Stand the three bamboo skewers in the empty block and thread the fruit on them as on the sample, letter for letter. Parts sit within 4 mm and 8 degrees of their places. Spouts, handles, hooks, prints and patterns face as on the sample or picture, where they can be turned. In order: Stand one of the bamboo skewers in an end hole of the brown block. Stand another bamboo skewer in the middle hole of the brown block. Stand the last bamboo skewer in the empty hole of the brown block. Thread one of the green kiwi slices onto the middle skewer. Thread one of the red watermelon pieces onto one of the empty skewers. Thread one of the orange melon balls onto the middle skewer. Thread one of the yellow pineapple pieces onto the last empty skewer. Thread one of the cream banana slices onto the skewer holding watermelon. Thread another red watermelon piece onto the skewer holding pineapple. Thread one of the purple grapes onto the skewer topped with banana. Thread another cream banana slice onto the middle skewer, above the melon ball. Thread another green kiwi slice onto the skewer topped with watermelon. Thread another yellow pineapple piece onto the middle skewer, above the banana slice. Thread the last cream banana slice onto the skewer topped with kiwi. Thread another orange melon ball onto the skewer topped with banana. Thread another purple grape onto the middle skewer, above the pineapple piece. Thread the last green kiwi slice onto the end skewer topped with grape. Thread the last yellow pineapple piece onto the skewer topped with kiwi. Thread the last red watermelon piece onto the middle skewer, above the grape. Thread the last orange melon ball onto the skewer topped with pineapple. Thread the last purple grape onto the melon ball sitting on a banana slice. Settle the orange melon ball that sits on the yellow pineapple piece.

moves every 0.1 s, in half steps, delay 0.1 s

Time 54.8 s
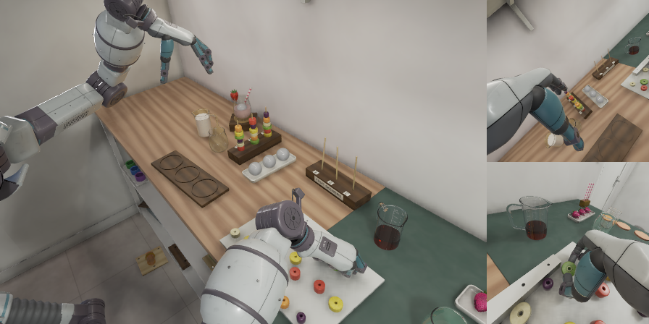C537 R539690373515596525586500449015t525534633i526582635m509556579e444650277 L444593486500600500405500469119t521514652i530370654m506370654e356616533

Rt500498500i500501500
Rt500498500i500501500
Rt500496501i500503500
Rt500494501i499506500m500499504
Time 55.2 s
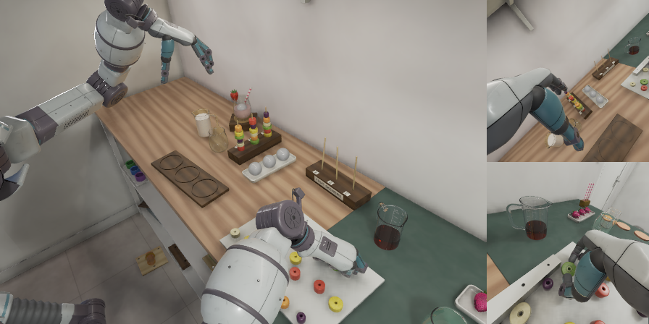C537 R539690373515596525586500449017t525532632i526584635m509556579e444650277 L445593486500600500405500469119t521514652i530370654m506370654e356616533

Rm500500507
Rt499498500m500500507
R500492500m500500508
R500478500m500499506
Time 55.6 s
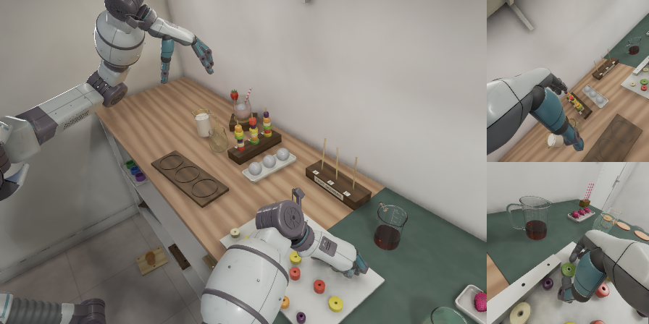C537 R539690373515596525586500449025t525526633i525589635m509555585e444650277 L445593486500600500405500469119t522514652i530370654m506370654e356616533

R494460495m500499505
R482450486m500500503
R478454482m500500502
R478472482
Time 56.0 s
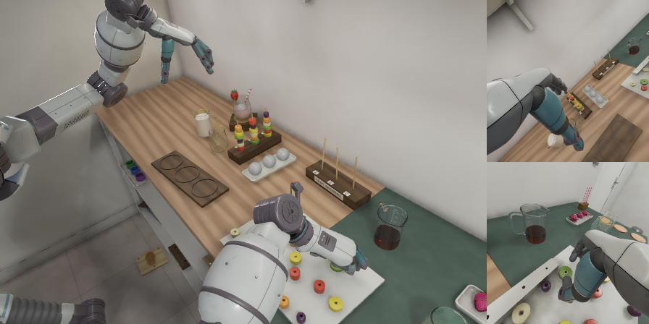C537 R537683372515596525586499449025t524527633i525590635m509554592e444647275 L445593486500600500405500469119t521514652i530370654m506370654e356616533

R486488488501500503500
R494498495
hold
R499500502500500500500
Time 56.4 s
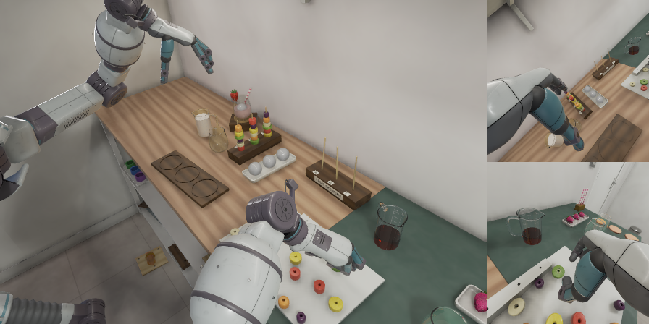C537 R534679369514596525586500449025t524527633i525590635m508554593e443646272 L445593486500600500405500469119t521514652i530370654m506370654e356616533

hold
R505506503
R513516509
R518528516
